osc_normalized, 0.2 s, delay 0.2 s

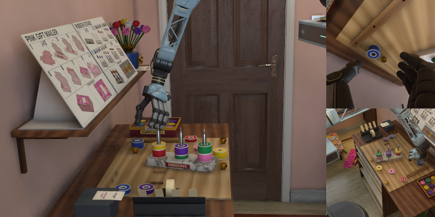R 805 -224 123, 31 30 -90, -63 78 4, 100, tips 0 -63 176, 30 60 178, 0 60 178, -30 60 178. Camera 799 1703 680, -3 -97 -25, -100 5 -4

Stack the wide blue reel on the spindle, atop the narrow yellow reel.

[0.033, 0.010, -0.063, 0.004, -0.004, 0.012, -0.32, 0.000, 0.000, 0.000, 0.000, 0.000, 0.000, 0.000, 0.000, 0.000, 0.000, 0.000, 0.000]
